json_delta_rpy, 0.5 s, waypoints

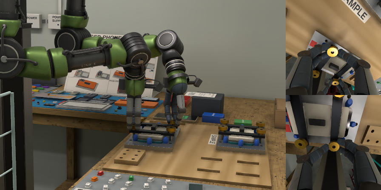R 315 34 64, 0 0 -100, 24 -97 0, 19, tips 0 -19 144, 12 18 147, -12 17 146. L 421 124 63, 0 0 -100, 53 -85 0, 21, tips 0 20 145, 12 -18 147, -12 -18 147. Base. Camera 669 -1224 411, -25 95 -20, 97 26 3

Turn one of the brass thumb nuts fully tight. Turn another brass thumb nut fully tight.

{"right": {"position": {"x": 0.8, "y": 0.5, "z": -0.2}, "rotation": {"roll": -0.1, "pitch": 0.1, "yaw": -14.1}, "grip": 0.01, "thumb": {"thumb_x": 0.0, "thumb_y": 22.2, "thumb_z": -9.5}, "index": {"index_x": 0.0, "index_y": -20.8, "index_z": -7.2}, "middle": {"middle_x": 0.0, "middle_y": -18.8, "middle_z": -7.3}}, "left": {"position": {"x": -1.1, "y": -0.1, "z": -0.3}, "rotation": {"roll": 0.0, "pitch": 0.1, "yaw": -15.9}, "grip": 0.01, "thumb": {"thumb_x": 0.0, "thumb_y": -17.8, "thumb_z": -7.2}, "index": {"index_x": 0.0, "index_y": 16.8, "index_z": -5.9}, "middle": {"middle_x": 0.0, "middle_y": 16.7, "middle_z": -5.8}}}
